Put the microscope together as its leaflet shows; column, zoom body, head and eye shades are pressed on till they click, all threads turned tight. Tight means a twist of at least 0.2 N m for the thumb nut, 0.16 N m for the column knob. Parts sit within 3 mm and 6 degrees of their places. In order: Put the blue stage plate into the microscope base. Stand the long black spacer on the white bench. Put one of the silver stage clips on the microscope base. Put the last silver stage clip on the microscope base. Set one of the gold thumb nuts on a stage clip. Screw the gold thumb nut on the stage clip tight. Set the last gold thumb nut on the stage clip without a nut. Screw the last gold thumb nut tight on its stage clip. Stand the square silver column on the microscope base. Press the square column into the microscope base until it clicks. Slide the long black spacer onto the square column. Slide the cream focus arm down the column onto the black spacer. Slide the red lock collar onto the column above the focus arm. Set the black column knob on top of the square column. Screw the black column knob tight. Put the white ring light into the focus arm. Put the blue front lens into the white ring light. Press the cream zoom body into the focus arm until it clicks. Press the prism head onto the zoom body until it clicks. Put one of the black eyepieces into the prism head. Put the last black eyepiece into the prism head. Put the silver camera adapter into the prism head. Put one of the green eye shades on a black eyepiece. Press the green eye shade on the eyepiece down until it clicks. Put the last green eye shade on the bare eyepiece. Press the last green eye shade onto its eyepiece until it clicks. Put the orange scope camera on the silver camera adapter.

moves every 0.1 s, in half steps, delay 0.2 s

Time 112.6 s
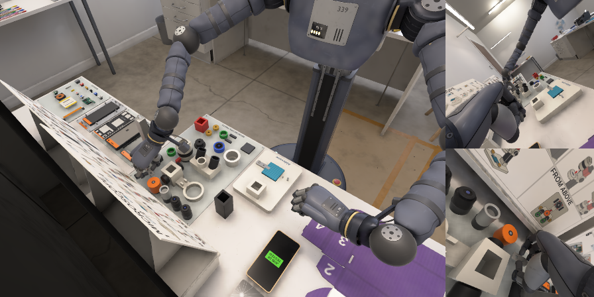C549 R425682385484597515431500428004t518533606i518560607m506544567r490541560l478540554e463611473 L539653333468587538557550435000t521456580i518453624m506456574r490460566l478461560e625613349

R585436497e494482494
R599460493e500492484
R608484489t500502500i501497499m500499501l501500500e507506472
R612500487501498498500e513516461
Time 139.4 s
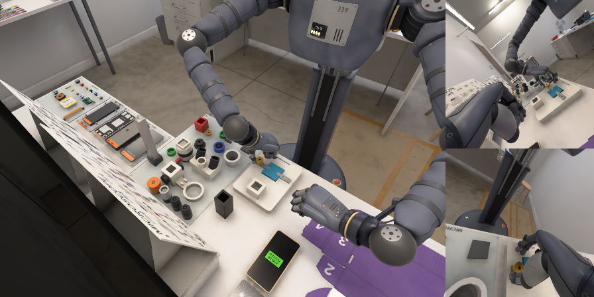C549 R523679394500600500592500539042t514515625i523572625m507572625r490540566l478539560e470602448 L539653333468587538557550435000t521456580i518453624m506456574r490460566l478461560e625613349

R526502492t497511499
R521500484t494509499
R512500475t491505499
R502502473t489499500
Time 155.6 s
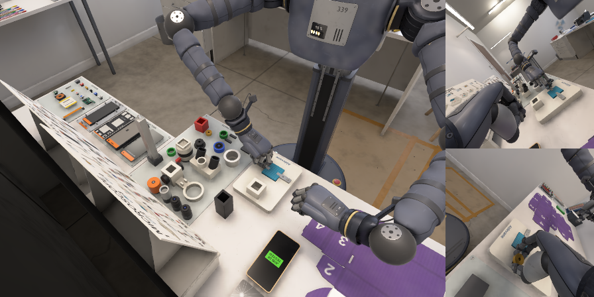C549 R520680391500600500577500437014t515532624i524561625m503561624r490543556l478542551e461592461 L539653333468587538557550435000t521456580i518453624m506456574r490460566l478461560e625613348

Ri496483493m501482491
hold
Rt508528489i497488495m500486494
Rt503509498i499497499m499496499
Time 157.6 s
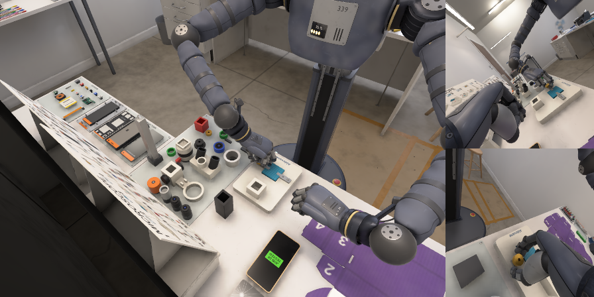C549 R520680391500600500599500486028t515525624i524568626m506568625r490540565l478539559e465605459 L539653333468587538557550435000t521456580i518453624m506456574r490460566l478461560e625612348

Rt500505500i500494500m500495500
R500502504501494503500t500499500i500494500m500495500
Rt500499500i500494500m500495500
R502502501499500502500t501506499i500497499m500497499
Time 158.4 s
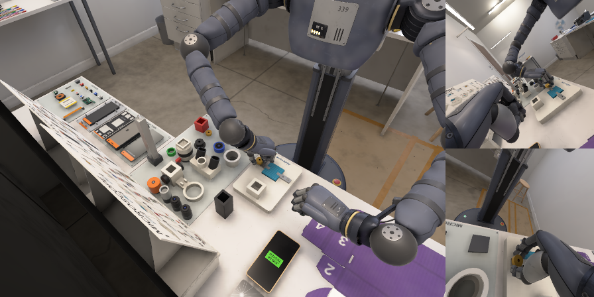C549 R520680390500600500593500536018t515528624i524560626m506561625r490540565l479539559e472606448 L539653333467587538557550435000t521456580i518453624m506456574r490460566l478461560e625612348

Rr500500497l501500498
Ri499478490r500500497l500500498
R503500499i500476490m505485492r500500497l500500498
R503500502500504500500e502496492
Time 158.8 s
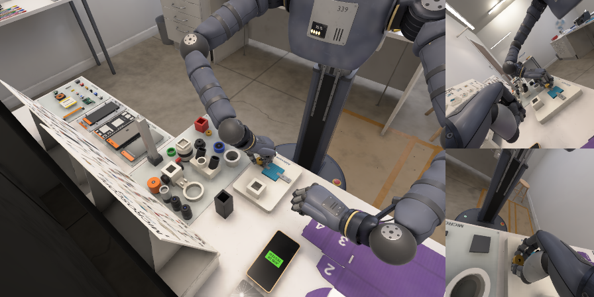C549 R520680391500600500593500536014t516530624i520561626m500558624r490540562l479539556e472606448 L539653333468587538557550435000t521456580i518453624m506456574r490460566l478461560e625612348

R504500505500540500500t503538481i494478490r500501497l500501498e484498523
R503500502500578500500
R502500504498566499500t501539481i500474488m503487493l500501498
R502500504498530499500
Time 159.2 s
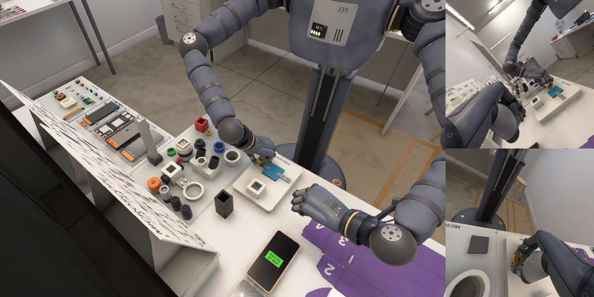C549 R520680390500600500597500525014t517530624i520562626m502556624r490540559l479540553e470605450 L539653333468587538557550435000t521456580i518453624m506456574r490460566l478461560e626612348

Rt500538481i499474488r499501499l500501499
Ri499475489l500501499
R504500505500502500500
R504500505500536500500i492481491r500502499e491494516
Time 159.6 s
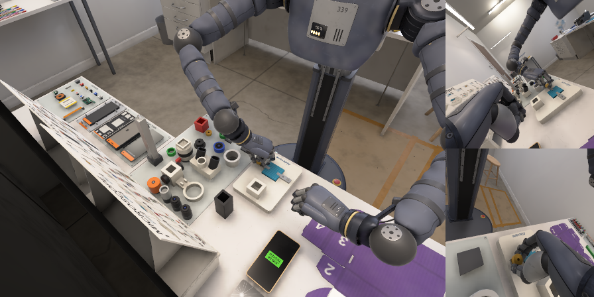C549 R520680390500600500600500495014t516531624i522562626m505558624r490541557l478541552e466606457 L539653333468587538557550435000t521456580i518453624m506456574r490460566l478461560e626612348

R502500501501574503500t509531486i491490495m499484492e478476534
R503500499499568502500t513527490i493492496m499485493
R501500498498532499500t515529489i494488495m499483493e494488506
Rt513528489m499485493
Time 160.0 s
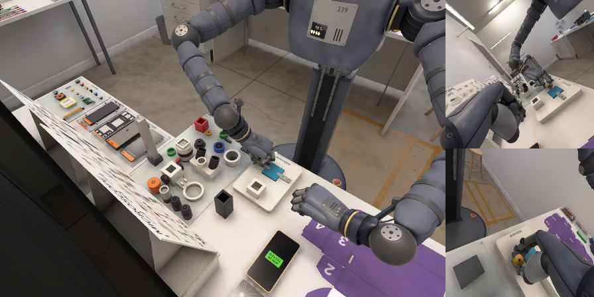C549 R520680391500600501595500469011t505533622i526556624m506562625r490543556l478542551e463603462 L539653333468587538557550435000t521456580i518453624m506456574r490460566l478461560e625612348

Rt511531487i495483493m499484493
Rt508536483i495479490m500484492
R503502502501518503500t507539481i495476489m500484492
R503502502501544503500t506535484i496478490m500486493
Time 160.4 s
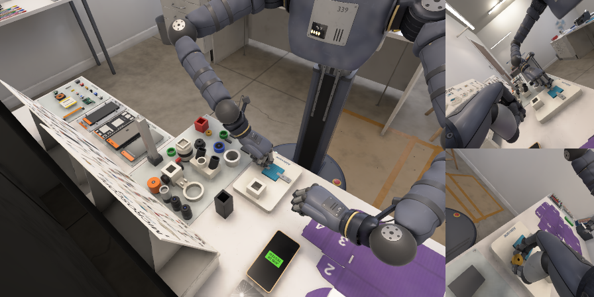C549 R520680390501600500590499456014t514530624i525561626m505559624r490543556l478542551e462601463 L539653333468587538557550435000t521456580i518453624m506456574r490460566l478461560e626612348

R503502502500560500500t504531487i497479492m500489495e493500519
R503500502500548500500t504536483i495478490m500487493
R505500503500524500500t505539480i494476489m499485492
hold
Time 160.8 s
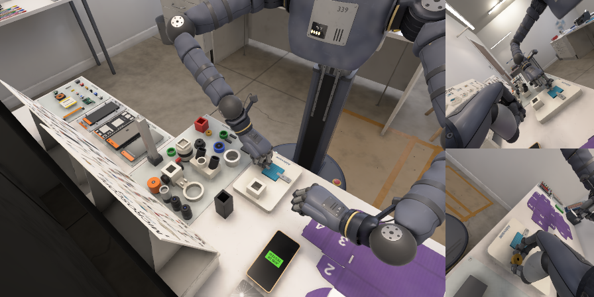C549 R520680390500600500575500434014t515530624i525560625m506558624r490543556l478542551e461599466 L539653333468587538557550435000t521456580i518453624m506456574r490460566l478461560e626612348

hold
R504500500t506537483m502486493
Rt503519494i496490496m502493497
Rt501500500i499501500m499500500
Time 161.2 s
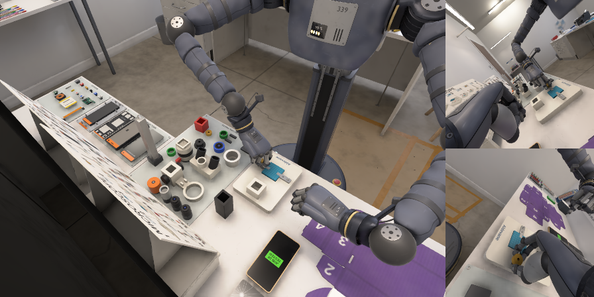C549 R520680390500600500568500427012t514531624i527559625m503558624r490543556l478542551e460600467 L539653333468587538557550435000t521456580i518453624m506456574r490460566l478461560e625612348

Rt500499500i499502500m498501500
Rt501498500i500503500m499502500
Rt501498500i500504500m499504500
Rt501496499i500508500m500508500r500498502l500499502
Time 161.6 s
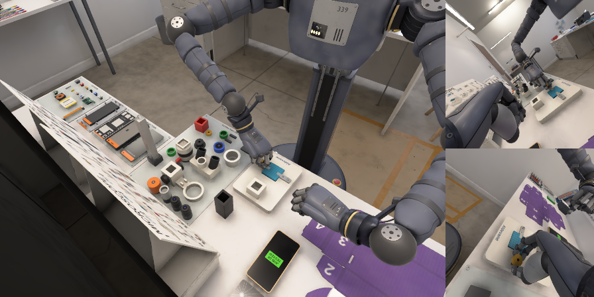C549 R520680390500600500568500427017t514528625i527561625m504559624r490543556l478542551e460600467 L539653333468587538557550435000t521456580i518453624m506456574r490460566l478461560e626612348

Ri498506500m501507500r500499504l500499503
Rt501499500m502505501r500497505l501497504
Ri498501500m502502501r500499506l501499505
Rt500501501
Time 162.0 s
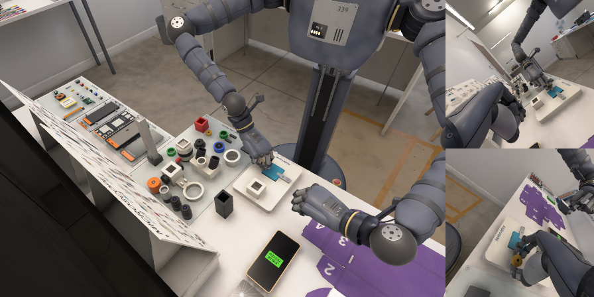C549 R520679390500600500568500427028t515524624i526568625m504566624r490542558l478541552e460600467 L539653333467587538557550435000t521456580i518453624m506456574r490460566l478461560e626612348

R502502504500484500500t500501500r500500504l500500503
R501502505500460500500
R502500504499442502500r500500502l500500502e513520478
R502500504500432500500m501501500e520544477
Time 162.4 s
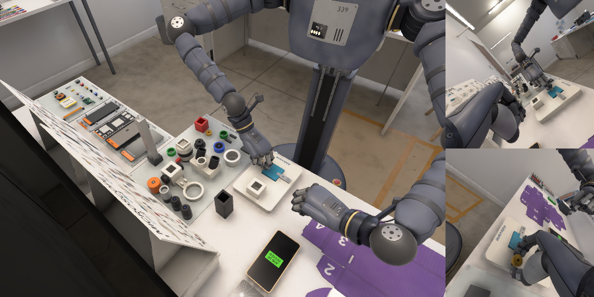C549 R520680390500600500571500430029t515524625i524569625m506568625r490540564l478539558e460600467 L539653333468587538557550435000t521456580i518453624m506456574r490460566l478461560e626612348

R502502504500416500500r500500501
R502502504500402500500
R503500502500396500500
R503500502500402500500t500504500i500495500m500495500e548506417
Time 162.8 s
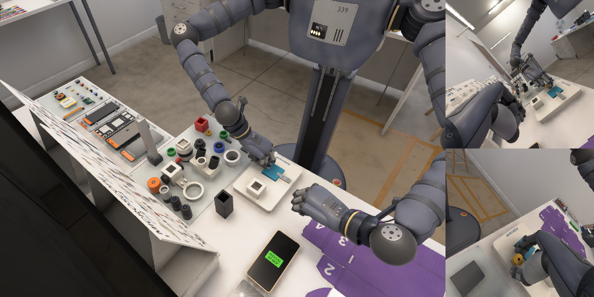C549 R520680390499600500596501472029t515525624i524569625m506569625r490540566l478539559e464605462 L539653333468587538557550435000t521456580i518453624m506456574r490460566l478461560e626612348

R502500501500440500500
R501500503500478500500t500504500i500495500m500495500
Rt500499500i500495500m500495500
Ri500495500m500495500
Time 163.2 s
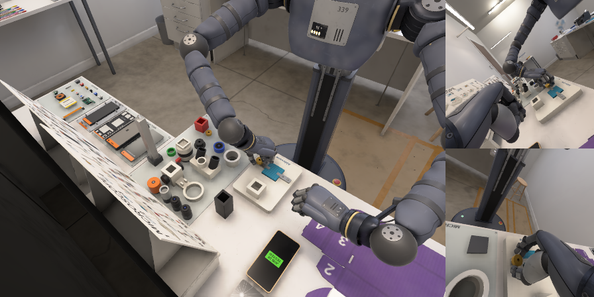C549 R520679390500600500594500534024t515527624i524565625m507565625r490540566l478539559e471606449 L539653333467587538557550435000t521456580i518453624m506456574r490460566l478461560e626612348

Ri499494500m500499500
Rt501511498i499496499m499496498
Rt502527491i498489495m499489494r500500497l501500498
Rt503531489i497487494m499486493
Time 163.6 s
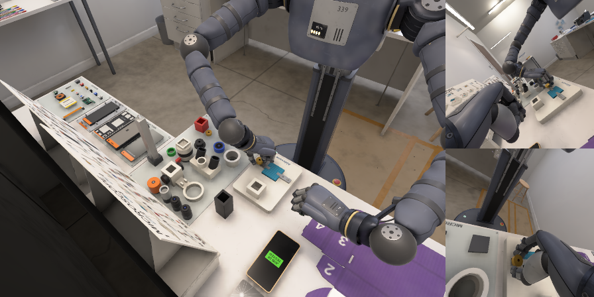C549 R520679390501600500593499536021t515525624i524561626m507562626r490540566l478539559e472607448 L539653333468587538557550435000t521456580i518453624m506456574r490460566l478461560e626612348

Ri497486494r500500497l501500497
Ri497485494m499485493r500500497
Rr500500497l501500498
Rm500486494r500500497l500500498
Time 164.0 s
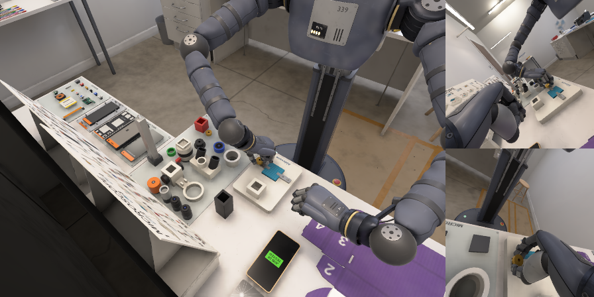C549 R520680390500600500593500536016t516529624i523560625m506561625r490540563l479540557e472607448 L539653333468587538557550435000t521456580i518453624m506456574r490460566l478461560e626612348

Rt502530488i498484494m501485493r500500497l500500498
Rt501528490i498485495m500486494l500500498
Rt501528489r500501497l500501498
Rl500501498
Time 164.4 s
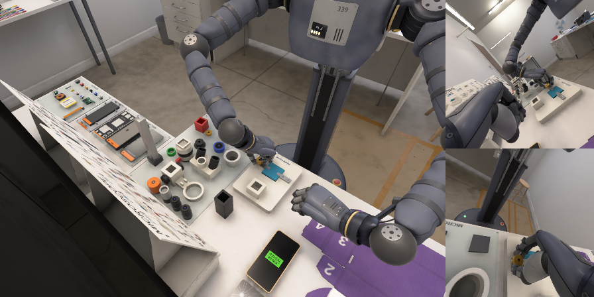C549 R520679390500600500593500536016t516529624i524560625m507561625r490540559l479540554e472607449 L539653333468587538557550435000t521456580i518453624m506456574r490460566l478461560e626612348

R502502501500528500500t502530488i496485494m500485493l500501498
R502502501500572500500t503534486i496483493m500483492r499501499e472502548
R502502501500574500500t503530488i497485494m500485493l500501499
R502500501500540500500t503534486i497483493m499483492r500502499
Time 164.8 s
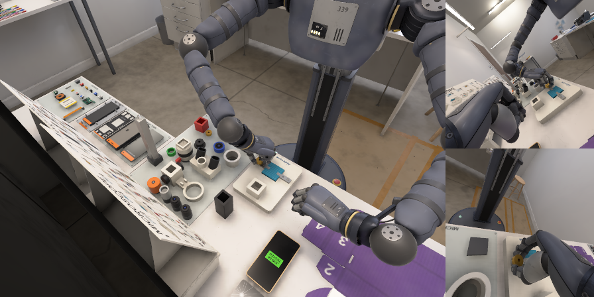C549 R520680390500600500598500522016t515529624i524560625m506561625r490541557l478541552e471607450 L539653333467587538557550435000t521456580i518453624m506456574r490460566l478461560e626612348

Rt505537483i496482492m499480490
Rt504530488i497486494m499484492
Rt504531487i498485493m501484492
R501502498497524501500t504536484i498482492m502483491
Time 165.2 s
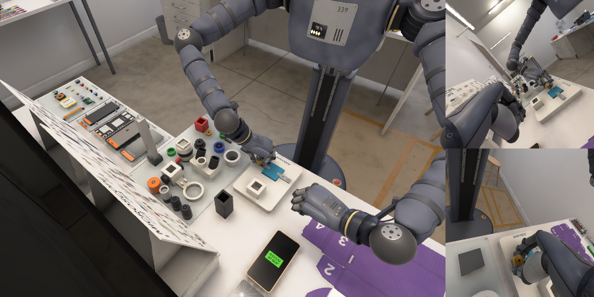C549 R520679391500600501600500496016t514529624i523560625m503560625r490543556l478542551e466606457 L539653333468587538557550435000t521456580i518453624m506456574r490460566l478461560e626612348

R500502500499562502500t504539481i496481491m500481490
R502502501500574500500t503538482i496482492e481490540
R500500500498546499500t504539481i497481492
Ri498480491
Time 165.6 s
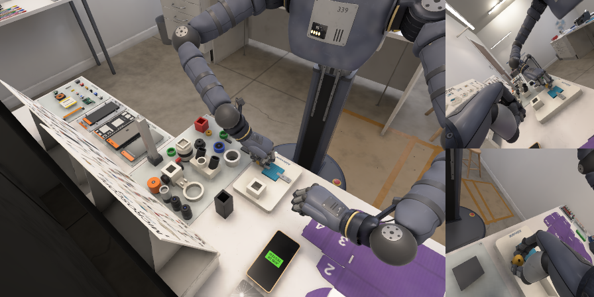C549 R520680391500600500595500468015t515530624i522560625m503560625r490543556l478542551e464606462 L539653333467587538557550435000t521456580i518453624m506456574r490460566l478461560e626612348

R503500499500502500500t503536483m505485492
hold
Rt503537482i497478491m504484492
R503502502500510500500t501532486i498481492m502486493r499501499l500501499
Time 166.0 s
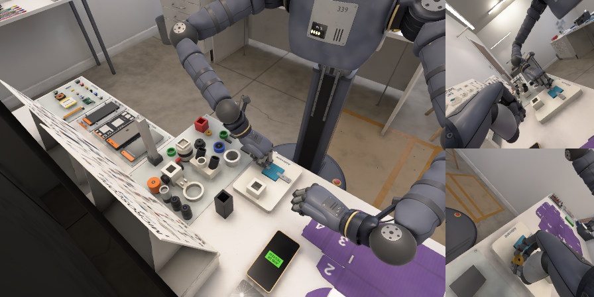C549 R520680390500600500590500456014t515530624i523561625m502558624r490543556l478542551e462604465 L539653333468587538557550435000t521456580i518453624m506456574r490460566l478461560e626612348

R502502501500536500500t500527490i499483494m502489495
R501502503502558501500t501531487i500481492m501487494
R502502504500554500500t503535484i496480491m500485492l500499500e497512521
R503502502500530500500t506538482i495479491m499482491
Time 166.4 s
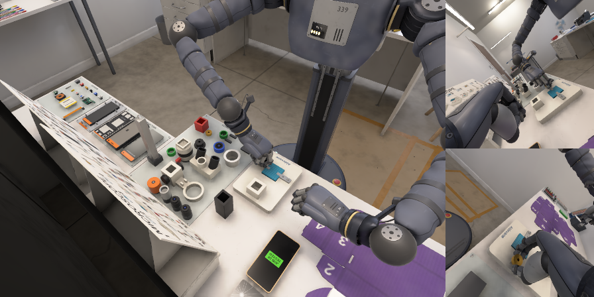C549 R520680390500600500581500441015t513530624i524560625m506560625r490543555l478543550e462603466 L539653333468587538557550435000t521456580i518453624m506456574r490460566l478461560e626612348

R502500501500510500500t508538482i495481491
Rt509536484i497481492m498482491
Ri498479491m499482491
Rt505521493i500488496m501490496
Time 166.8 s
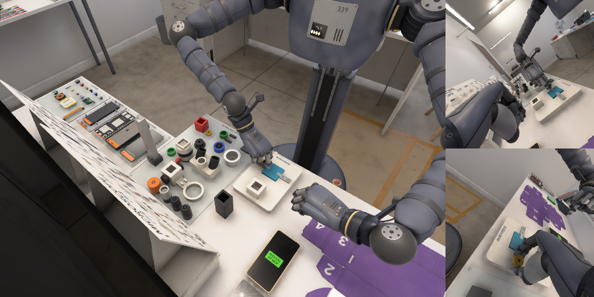C549 R520680390501600500568500427015t509530623i522561625m506560625r490543555l477542550e461605470 L539653333468587538557550435000t521456580i518453624m506456574r490460566l478461560e626612348

R500500500499500502500t499502500i500499500m503499500
Rt498499500i499501500m502502501
Rt497498499i499503500m501504500
Rt498498499i499503500m500505500
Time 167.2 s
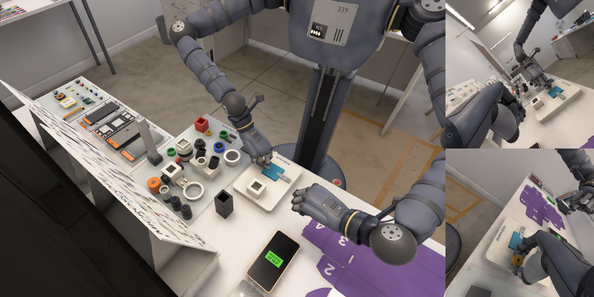C549 R520679390500600500568500427018t512528624i523561626m505560625r490543555l477542550e461605470 L539653333468587538557550435000t521456580i518453624m506456574r490460566l478461560e626612348

Rt500495499i499506499m500508499r500499502l500500501
Rt503494500i500508499m500508500r500499504l501497503
R503502502t504497501i501506500m501505500r500498507l501499504
Rt504499501i502502500r500499504l501499506
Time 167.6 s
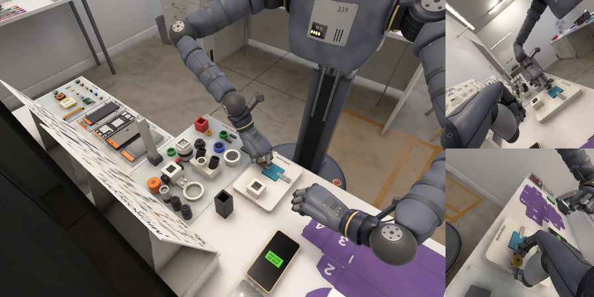C549 R520679390500600500568500427028t510524623i522567625m506567625r490543556l477541551e461605470 L539653333468587538557550435000t521456580i518453624m506456574r490460566l478461560e626612348

Rr501497504l501500505
Rr500498504l501499504
Rt501501500r500499503
Rr500500502l500500502
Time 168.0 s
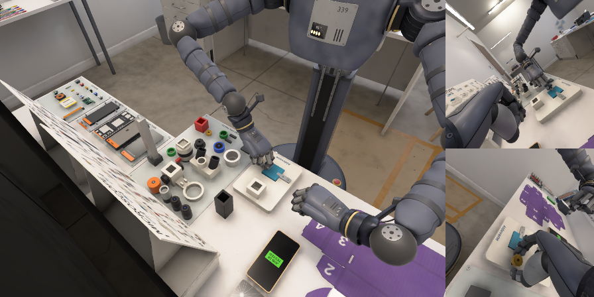C549 R520680390500600500568500427034t514522624i524571625m506571625r490540562l478540557e461605470 L539653333468587538557550435000t521456580i518453624m506456574r490460566l478461560e626612348

Rr500501501
Rr500501501
R502502504500488500500t500503500m500499500
R502502504500462500500t501515497i499494499m500493498r500500499l501500498
R502500504500440500500t500504499i500499500m500498499r500500501l501500500
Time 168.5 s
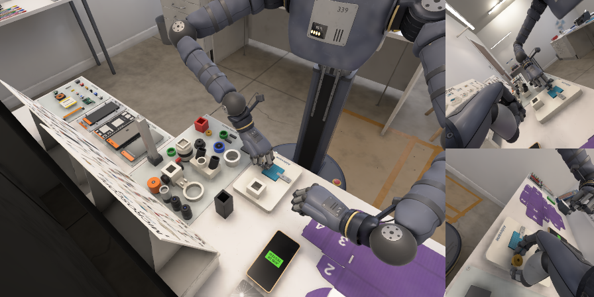C549 R520680390500600500569500427033t515523624i524571625m506571625r490540566l478539560e461605470 L539653333468587538557550435000t521456580i518453624m506456574r490460566l478461560e626612348

R503500502500426500500t501516495i499492498m499492497r500500498l500500498
R504500500500422500500t499495501i501501501m500502501r500500501l500500501
R504500500500420500500t499494502
R504498500500426500500i501500501
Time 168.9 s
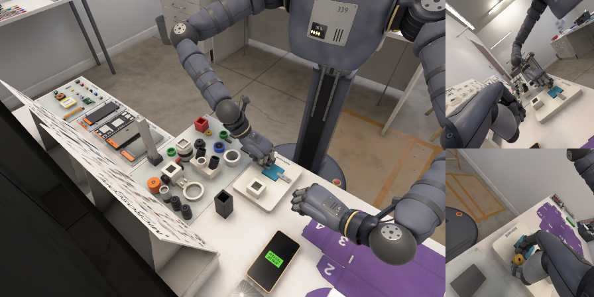C549 R520680391500600500593500464019t517530623i523565624m506565623r490540565l479539558e462605465 L539653333468587538557550435000t521456580i518453624m506456574r490460566l478461560e626612348

R503500502500456500500t499498500i500496500m500502501
R501500503500484500500i500495500
R500502504i500495500
Ri500495500
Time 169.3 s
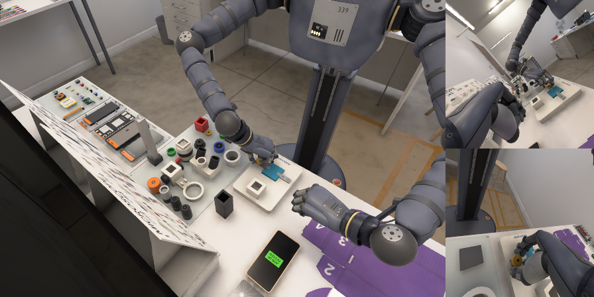C549 R520679390500600500600500505027t515524625i524565625m506569625r490540566l479539560e467607456 L539653333467587538557550435000t521456580i518453624m506456574r490460566l478461560e626612348

Ri500495500
Rt501508499i499496499m500496499
Rt502523493i498489496m500489496r500500497l500500498
Rt504536485i496483492m499482492
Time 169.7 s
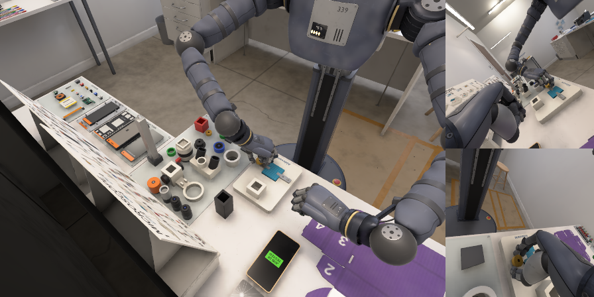C549 R520679390500600500600500505025t515525624i524560626m506569625r490540566l479539560e468607456 L539653333467587538557550435000t521456580i518453624m506456574r490460566l478461560e626612348

Rt503528490i497486494m499489496r500500497l501500497
Rt503526491i497484494r500500497
Rt504527489i497483493m500490496r500500497l501501498
Rt504531486i497481492m500488495r500500497l500500498
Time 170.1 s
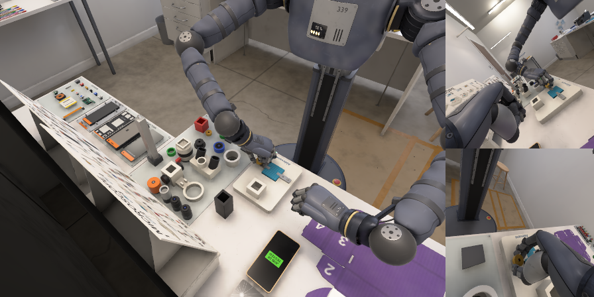C549 R520680391500600500600500505016t515530623i524560625m505562623r490540563l479539557e467608456 L539653333468587538557550435000t521456580i518453624m506456574r490460566l478461560e626612348

Rt505535484i496480491m500487494r500500497l500500498
Rt505536483i496479491m500486494l500500498
R503500502500510500500m500485493r500501497l500501498
R502502501500550500500l500501498e486494529
